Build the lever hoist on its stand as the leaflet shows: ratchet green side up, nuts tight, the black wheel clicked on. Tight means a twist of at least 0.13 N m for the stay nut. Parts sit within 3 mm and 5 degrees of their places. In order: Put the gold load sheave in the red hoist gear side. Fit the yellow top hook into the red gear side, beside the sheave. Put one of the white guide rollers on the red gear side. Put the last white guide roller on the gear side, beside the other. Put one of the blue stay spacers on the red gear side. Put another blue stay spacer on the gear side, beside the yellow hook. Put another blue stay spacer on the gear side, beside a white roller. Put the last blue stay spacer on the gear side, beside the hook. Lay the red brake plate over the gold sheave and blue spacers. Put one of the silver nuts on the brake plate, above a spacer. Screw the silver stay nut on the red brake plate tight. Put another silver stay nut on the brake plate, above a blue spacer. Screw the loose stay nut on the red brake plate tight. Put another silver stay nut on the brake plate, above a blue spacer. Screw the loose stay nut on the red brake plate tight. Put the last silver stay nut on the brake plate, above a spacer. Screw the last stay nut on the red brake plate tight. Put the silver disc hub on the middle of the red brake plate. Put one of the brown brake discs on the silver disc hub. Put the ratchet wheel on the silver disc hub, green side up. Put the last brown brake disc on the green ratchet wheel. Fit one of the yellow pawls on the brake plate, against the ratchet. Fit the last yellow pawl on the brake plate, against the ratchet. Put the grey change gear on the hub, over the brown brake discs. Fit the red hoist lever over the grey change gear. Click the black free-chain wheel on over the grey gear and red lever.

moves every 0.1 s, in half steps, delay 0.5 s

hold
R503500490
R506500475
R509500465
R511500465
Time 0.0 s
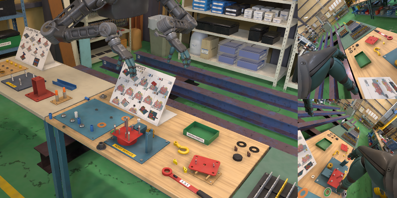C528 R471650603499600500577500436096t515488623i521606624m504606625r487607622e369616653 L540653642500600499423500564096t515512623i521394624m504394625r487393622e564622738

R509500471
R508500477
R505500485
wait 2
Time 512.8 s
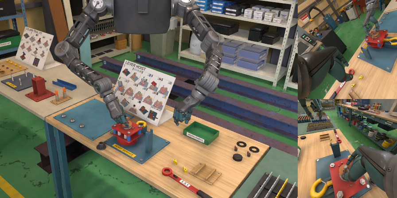C528 R472711578546586520516515402020t516524624i515572625m506545562r490543556e384645656 L538686541500600500593500537016t515475625i515430625m506457574r490460566e583620632

hold
hold
hold
hold
R500500504t500508498i501491498
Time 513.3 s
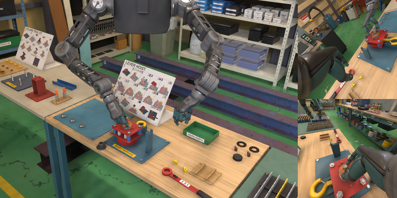C528 R472712578546586520516515402020t516524624i515572625m506545562r490543556e384645656 L538686541500600500593500537016t515475625i515430625m506457574r490460566e583620632

R499502508
R499504506
Ri501492499
R500504500498500498500
R500504500494500499500
R500504500
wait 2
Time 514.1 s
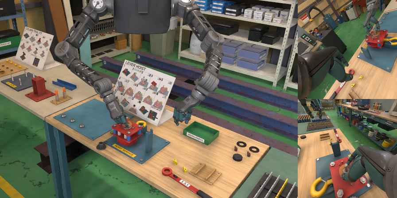C528 R471712579546586520516515402020t516523624i515572625m506545562r490543556e384645656 L538686541500600500593500537016t515475625i515430625m506457574r490460566e583620632

R500500500
hold
R500500500496500500500
R500502500490500499500
R500502502486500497500
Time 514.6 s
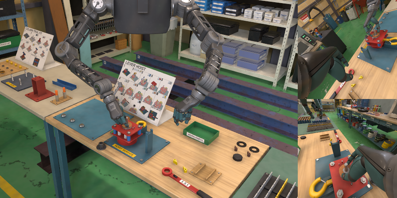C528 R471713579547587518516512402020t516523624i516572625m506545562r490543556e384646657 L538686541500600500593500537016t515475625i515430625m506457574r490460566e583620632

R500502502486500497500
R500502500488500499500
R500504500
R500506500
R500506498
R500508498
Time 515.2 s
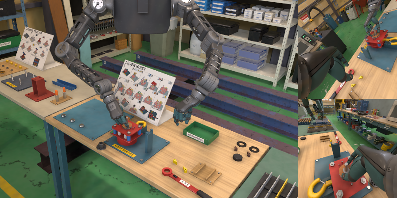C528 R472713579547587513516506401020t516523624i516572625m506545562r490543556e383646659 L538686541500600500593500537016t515475625i515430625m506457574r490460566e583620632

R500506498
R500506500
Rt500512498i500491498
R500500500t501514497i501489497
hold
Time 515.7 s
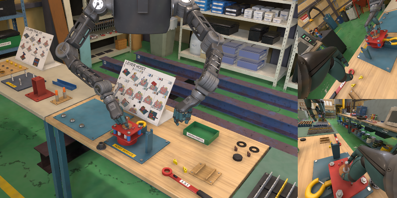C528 R471714579547588508516501401020t516523624i516571625m506545562r490543556e383648661 L538686541500600500593500537016t515475625i515430625m506457574r490460566e583620632

hold
Rt500514497
hold
hold
Rt500511498i500491498m500499502r500500502
